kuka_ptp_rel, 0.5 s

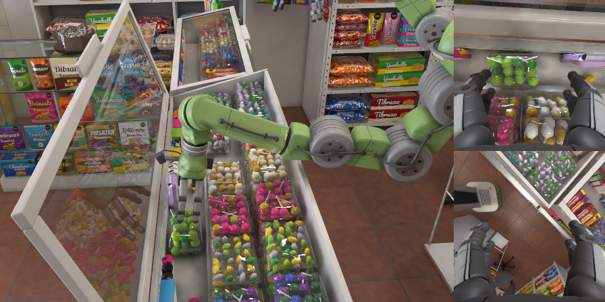R joints -10 96 25 2 108 164 117, 661 -80 438, 5 6 -100, 100 0 5, 126, tips 18 -74 147, 18 74 147, -18 74 147, -18 -74 147. L joints 37 24 62 23 136 124 -124, 545 550 114, 11 11 -99, 72 -69 0, 126, tips 18 72 147, 18 -71 146, -18 -71 147, -18 71 146. Torso joints 824. Camera -126 1151 832, 56 -63 -54, -75 -66 -1

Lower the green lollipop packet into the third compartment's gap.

R: PTP_REL {A1 0.10, A2 -0.24, A3 0.59, A4 -0.31, A5 0.02, A6 0.03, A7 -0.10}
L: PTP_REL {A1 3.15, A2 -1.79, A3 2.22, A4 0.16, A5 0.03, A6 0.78, A7 -3.52}
L: GRIP(126.0)
L: SET_thumb({thumb_x 0.0, thumb_y -1.0, thumb_z 0.0})
L: SET_middle({middle_x 0.0, middle_y -1.1, middle_z -0.3})
